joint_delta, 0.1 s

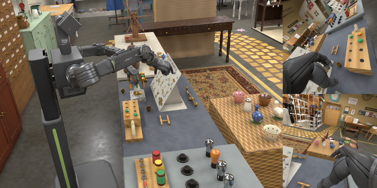R joints 3 112 9 112 99 -49 65, 502 -360 398, 21 44 -87, 90 -44 0, 53, tips 12 -5 104, 12 84 105, 5 37 62, -8 34 55, -18 33 50. L joints 75 43 -79 121 69 -60 20, 442 31 190, 0 -1 -100, -51 86 0, 34, tips 12 -16 105, 20 -62 106, 6 -63 106, -8 -34 55, -18 -33 50. Torso joints 702. Base. Camera -21 -1567 961, 27 84 -46, 94 -34 -7

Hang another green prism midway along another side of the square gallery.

R501499499501499500500501t500500500i499499500m500500499l500500499 L489399466528391464639501t500501500i500500500m500500500r500500500l500500499 T501 B500500500
